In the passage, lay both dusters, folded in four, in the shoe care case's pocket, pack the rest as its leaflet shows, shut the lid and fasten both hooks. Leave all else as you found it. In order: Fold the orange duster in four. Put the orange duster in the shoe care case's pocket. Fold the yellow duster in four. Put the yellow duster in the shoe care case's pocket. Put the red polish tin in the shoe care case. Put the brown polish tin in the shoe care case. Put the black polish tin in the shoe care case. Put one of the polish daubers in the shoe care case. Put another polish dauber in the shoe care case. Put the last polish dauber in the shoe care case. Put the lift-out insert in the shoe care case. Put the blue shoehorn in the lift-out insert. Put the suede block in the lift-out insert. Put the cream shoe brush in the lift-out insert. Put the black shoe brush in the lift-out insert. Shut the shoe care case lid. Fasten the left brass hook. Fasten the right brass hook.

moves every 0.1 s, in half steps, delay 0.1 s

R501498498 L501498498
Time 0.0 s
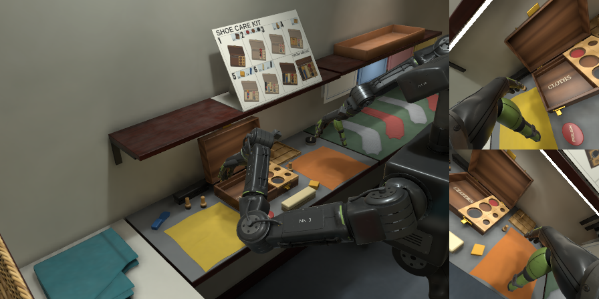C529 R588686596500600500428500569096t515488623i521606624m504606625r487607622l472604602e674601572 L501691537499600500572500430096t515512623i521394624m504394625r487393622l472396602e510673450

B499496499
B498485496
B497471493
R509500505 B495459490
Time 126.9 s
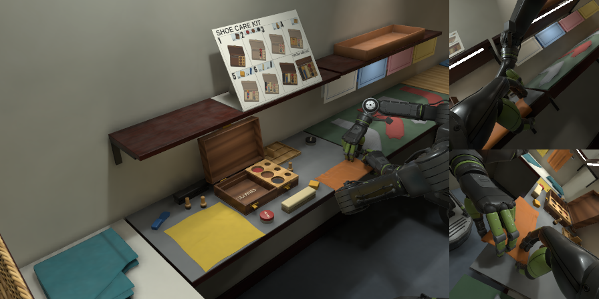C529 R624727626498600498424497436030t515524624i524569625m506569625r490541566l479539560e708677614 L635729613482571568518571431052t515487624i524420625m506420625r490459566l478461560e589699516

hold
hold
R500502497t500505500i500496500m500495500 Lt500494500i500505500m500505500
R498502496 L500498497
R495502493i500495500m500495500 L499498494i500505500m500505500
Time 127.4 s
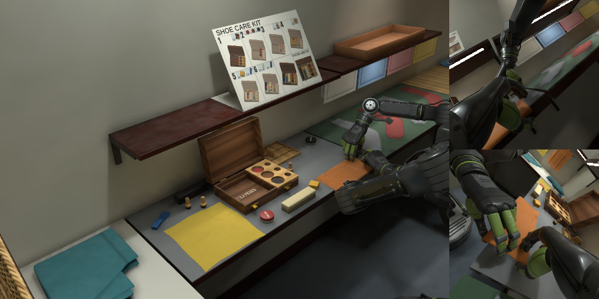C529 R623727626498600498423497436027t515524625i524567625m507567625r490541566l479539560e708677614 L635729613482571568518571431047t515484624i524422625m506422625r490459566l478461560e589699516

R493502492t500507500i500495500m500495500 Lt500501500i500505500m500505500
R493502492i500495500m500495500 L499496494i500505500m500505500
R495502491t500508499i500495500m500495500 L501496493i500505500m500505500
R493504489t500510499i500495500m500495500 L502498494i500505500m500505500
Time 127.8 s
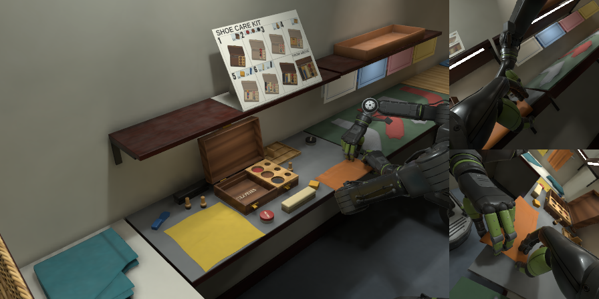C529 R623726626498600498423498436020t515526626i524561625m507561625r490541566l479539560e707677614 L635729612482571568518571431040t515484624i524429625m506429625r490459566l478461560e589699516

R493502489t500509499i500495500m500495500 L502498494i500505500m500505500
R495502491t500509499i500495500m500495500 L501498493i500505500m500505500
R495502491t500508499i500495500m500495500 Li500505500m500505500
R495502491t500507499i500495500m500495500 L499498494i500505500m500505500
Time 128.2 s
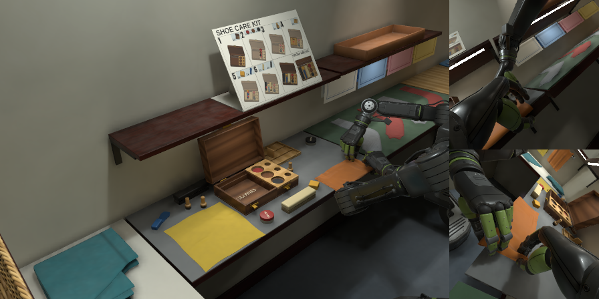C529 R621726625498600498423498436006t515533625i524554625m507554625r490541566l479539560e706677614 L635729611482571568518571431034t515484624i524435625m506435625r490459566l478461560e589699515

Rt500506500i500495500m500495500 L501496493i500505500m500505500
Rt500507499i500495499m500495500 Li500505500m500505500
Rt500509499 L501498496i500505500m500505500e498494503
Rt501510497i499497499m499497498l500500499 L502498494i500505500m500505500
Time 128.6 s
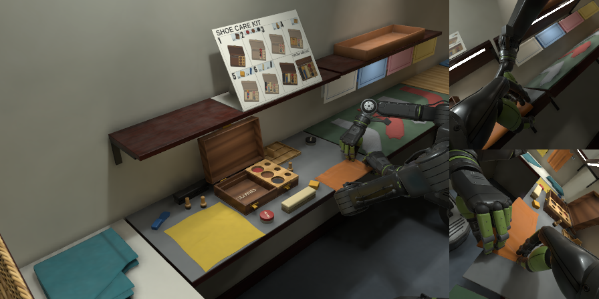C529 R621726624498600498423497436000t515535626i524549625m507550626r490541566l479539560e706677614 L635729610482571568518571431028t515484624i524441625m506441626r490459566l478461560e589699515

R500504497t501518494i498494497m499493496r500500498l500500498 L502498494i500505500m500506499
Rt502525490i496490496m498489494r500500497l501500497 L501498493i500506500m500507499
Rt502526490i496489496 L501500493i500506500m500508499
Rm500489494r500500497l501500497 Li499508498m500508498
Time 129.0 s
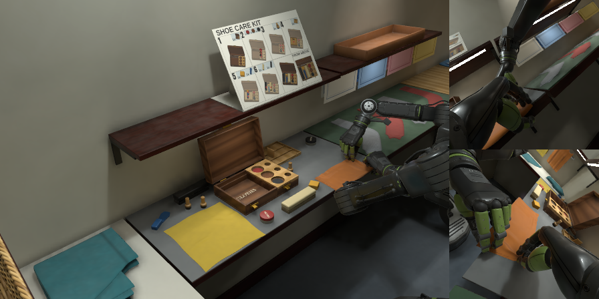C529 R621726624498600498423497436000t515537625i523549625m503548625r490540563l479539558e706677614 L635728610482571568518571432024t515484624i525446627m507444627r490459566l478461560e588699515

Rr500500497 L501502496t500493500i498505498m500505497
Rl500500498 Lt500486499i497508497m499508496r500500499l501499499
Rr500500497l500500498 Lt500491500i499503499m499504498r500501500l501500500
Rl500500498 Lt500494501i500502500m499503499
